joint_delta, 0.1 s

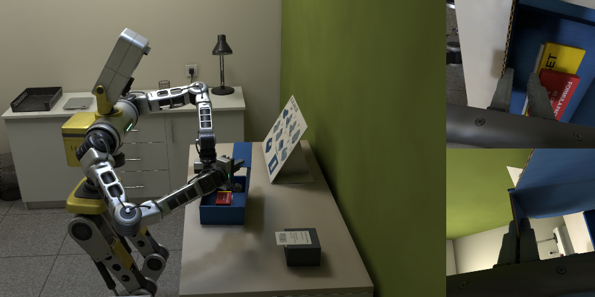R joints 48 47 -54 102 -56 18 -146, 539 -63 240, 50 87 -3, -6 0 -100, 2. L joints 98 21 -113 103 -87 69 -9, 402 52 70, 0 0 -100, 100 2 0, 20. Torso joints 398. Base. Camera 682 -1720 1059, -11 90 -41, 99 11 -3

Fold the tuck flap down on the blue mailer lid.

R587541403527479470636498 L499500500500500500499501 B500500500
